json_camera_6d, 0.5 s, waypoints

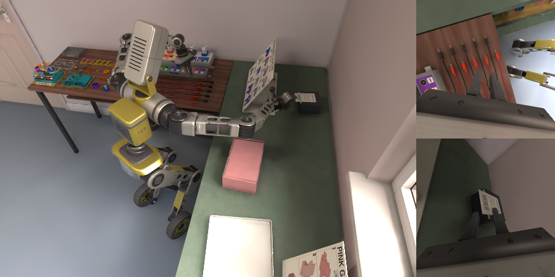R 475 -220 1610, 73 -22 65, 46 -55 -70, 30. L -111 -388 1717, 27 78 56, -67 57 -47, 18. Base. Camera 1942, -5 -66 -75
{"right": {"position": [0.475, -0.220, 1.610], "rotation": [-0.514, -0.805, 0.297, 0.456, -0.549, -0.700], "gripper": 0.030}, "left": {"position": [-0.111, -0.388, 1.717], "rotation": [0.689, 0.252, -0.680, -0.673, 0.571, -0.470], "gripper": 0.018}, "base": [0.000, 0.000, 0.000]}

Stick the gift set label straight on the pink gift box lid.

{"right": {"position": [0.502, -0.226, 1.637], "rotation": [-0.514, -0.805, 0.297, 0.456, -0.549, -0.700], "gripper": 0.030}, "left": {"position": [-0.111, -0.388, 1.717], "rotation": [0.689, 0.252, -0.680, -0.673, 0.571, -0.470], "gripper": 0.018}, "base": [0.000, 0.000, 0.000]}
